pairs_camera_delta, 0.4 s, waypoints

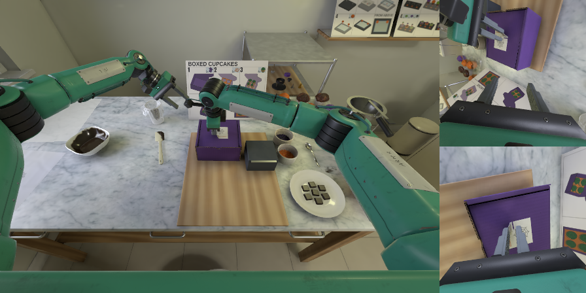R -23 -69 733, -1 47 88, 1 -88 47, 14. L -165 -189 738, 65 48 59, -76 39 52, 59. Base. Head 0 48. Camera 634, 0 -67 -75

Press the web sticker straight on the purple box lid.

R: position x=+11 y=-8 z=+11 rotation rx=-9.4 ry=+0.1 rz=-0.1 | L: position x=+0 y=+0 z=+0 | base forward=+0 left=+0 turn_left=+0.0
